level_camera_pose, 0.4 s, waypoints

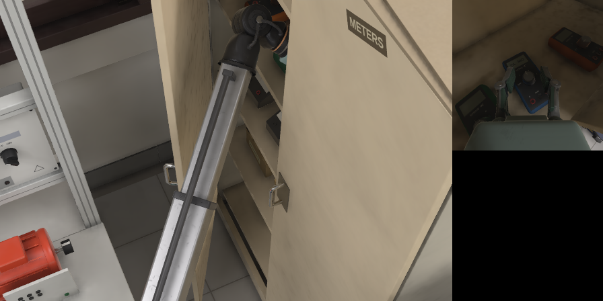R 228 1329 1001, 84 50 -20, -25 3 -97, 49. Base. Camera 2559, -1 86 52, 100 1 0
R557832500584550480475503403049 B500500500

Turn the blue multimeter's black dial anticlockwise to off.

R561833498570554453444500417048
